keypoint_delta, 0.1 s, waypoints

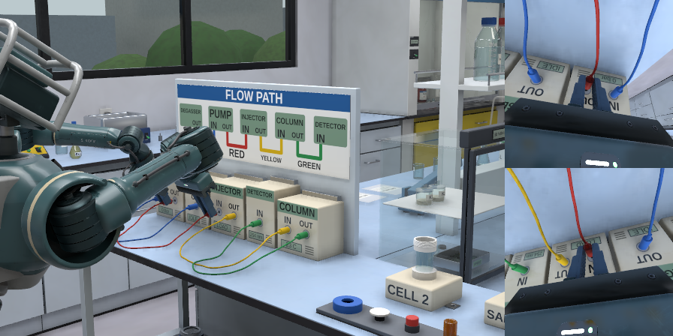R -121 452 1836, 36 87 33, -67 0 74, 14. L -256 452 1979, 36 87 32, -68 1 74, 14. Base. Camera 521, 0 18 98, 100 1 0

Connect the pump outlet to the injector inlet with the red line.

R512499513491501507510501488 L513501511508499491490499511 B500500500
